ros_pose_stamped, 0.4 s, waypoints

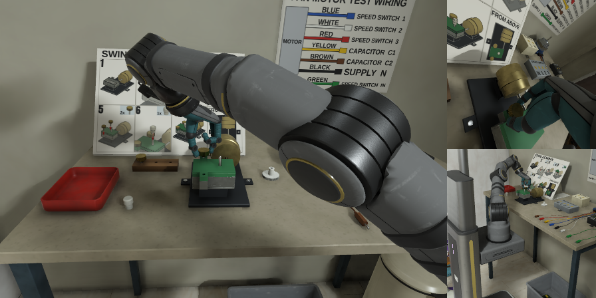R 467 318 941, 0 0 -100, 51 -86 0, 14, tips 12 20 105, 13 56 106, 6 37 62. Base. Camera -33 319 1179, 90 -8 -42, -7 -100 4
pose: {position: {x: 0.4667, y: 0.3180, z: 0.9413}, orientation: {x: 0.965, y: 0.262, z: 0.000, w: 0.000}}
gripper: {position: 0.0137}
thumb: {thumb_x: 0.0124, thumb_y: 0.0202, thumb_z: 0.1047}
index: {index_x: 0.0129, index_y: 0.0562, index_z: 0.1058}
middle: {middle_x: 0.0056, middle_y: 0.0368, middle_z: 0.0623}
base: {forward: 0.0000, left: 0.0000, turn_left: 0.000}

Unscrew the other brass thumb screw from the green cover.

pose: {position: {x: 0.4663, y: 0.3175, z: 0.9413}, orientation: {x: 0.963, y: 0.270, z: 0.000, w: 0.001}}
gripper: {position: 0.0000}
thumb: {thumb_x: 0.0135, thumb_y: 0.0349, thumb_z: 0.1004}
index: {index_x: 0.0146, index_y: 0.0388, index_z: 0.1004}
middle: {middle_x: 0.0057, middle_y: 0.0369, middle_z: 0.0579}
base: {forward: 0.0002, left: 0.0002, turn_left: 0.000}
